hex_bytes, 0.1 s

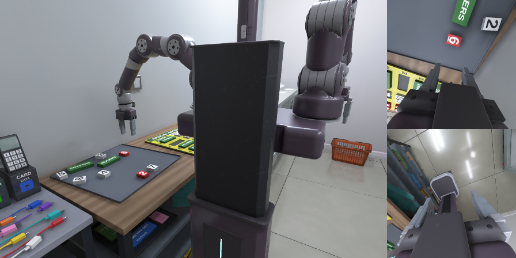R 527 218 818, 0 100 0, 72 0 -69, 94. L -351 345 1079, 1 100 0, -94 1 35, 53. Base. Camera 457, -1 30 96, 100 2 0

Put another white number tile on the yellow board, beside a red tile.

80080080080080080000090A8D18278028007D06EA800800800
